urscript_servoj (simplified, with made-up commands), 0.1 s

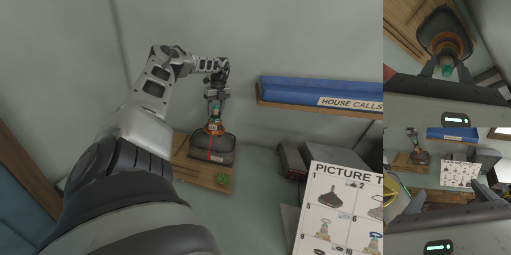R joints 39 113 35 123 -28 73 -7, 210 -180 590, 57 61 -55, 81 -52 26, 110. L joints -48 119 25 51 -59 82 62, 434 608 256, 1 1 -100, 100 -9 1, 49. Torso joints 430. Base. Head 66 31. Camera 76 82 547, 35 78 -51, 91 -41 0
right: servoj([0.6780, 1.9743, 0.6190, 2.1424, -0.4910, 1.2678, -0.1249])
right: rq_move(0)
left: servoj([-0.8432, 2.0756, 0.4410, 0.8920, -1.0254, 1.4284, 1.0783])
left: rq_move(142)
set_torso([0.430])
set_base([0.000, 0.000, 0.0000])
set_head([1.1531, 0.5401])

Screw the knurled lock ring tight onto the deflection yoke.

right: servoj([0.6723, 1.9803, 0.6207, 2.1395, -0.4887, 1.2644, -0.1284])
left: servoj([-0.8644, 2.0625, 0.4717, 0.9007, -1.0480, 1.4250, 0.5913])
left: rq_move(165)
